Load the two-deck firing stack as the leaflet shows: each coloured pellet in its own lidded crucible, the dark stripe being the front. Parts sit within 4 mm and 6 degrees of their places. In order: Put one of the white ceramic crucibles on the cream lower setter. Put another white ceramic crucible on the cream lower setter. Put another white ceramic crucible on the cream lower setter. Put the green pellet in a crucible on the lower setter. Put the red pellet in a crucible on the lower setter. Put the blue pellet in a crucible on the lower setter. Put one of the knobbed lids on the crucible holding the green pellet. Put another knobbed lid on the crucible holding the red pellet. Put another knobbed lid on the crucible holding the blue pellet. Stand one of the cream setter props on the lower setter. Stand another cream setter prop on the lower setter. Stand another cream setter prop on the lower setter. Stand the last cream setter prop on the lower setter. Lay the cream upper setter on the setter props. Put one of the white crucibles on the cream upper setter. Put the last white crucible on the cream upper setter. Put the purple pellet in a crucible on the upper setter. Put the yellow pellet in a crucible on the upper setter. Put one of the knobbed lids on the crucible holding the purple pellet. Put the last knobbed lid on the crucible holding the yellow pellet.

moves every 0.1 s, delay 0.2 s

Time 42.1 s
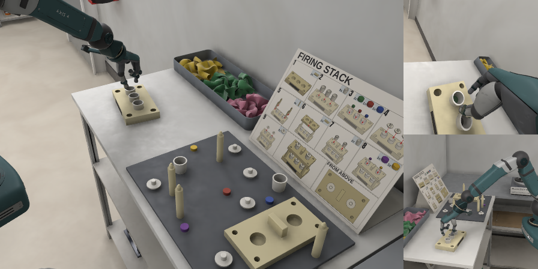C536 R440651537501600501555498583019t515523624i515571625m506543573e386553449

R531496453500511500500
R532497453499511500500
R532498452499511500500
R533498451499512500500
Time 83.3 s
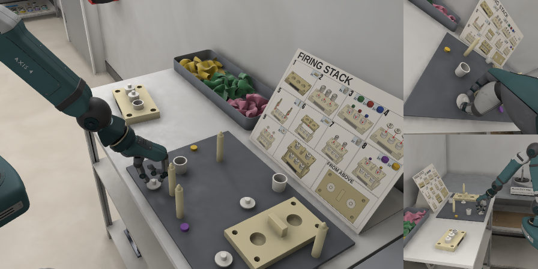C536 R470662428500600500600500508008t515530624i516563626m507543574e382545417

Rt500505500i501493500
Rt500503499i500496498
R499499501t500507498i501493497m500500498
R498491508500498500500t501508497i502491496m500500497
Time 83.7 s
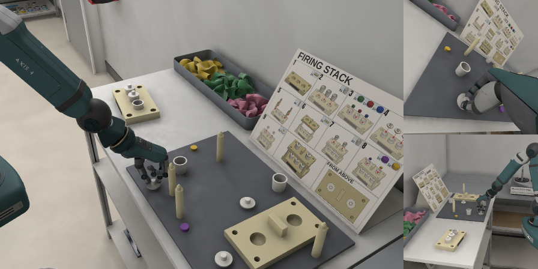C536 R470662428500600500600500508002t515533625i516557627m507543574e382545417

R496482518500495500500t501510497i502491497
R493481534500491500500m500500497
R490486548500487500500m500500497
R488491556500485500500
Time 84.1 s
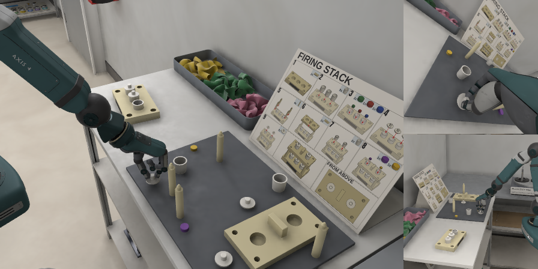C536 R469659431500600500599500512001t515533624i517557626m507543572e379544417

R487492559500485500500i501490497m500500497
R486492560501485500500
R486492561501485500500m500500497
R485493561501485501500
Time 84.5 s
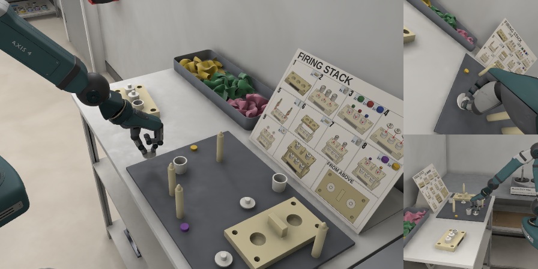C536 R465654451500600499595500531001t515534624i517557626m507543569e375544419

R485493561500485501500m500500497
R484493560501486500500
R483492560501486500500
R483492560501487500500m500501498
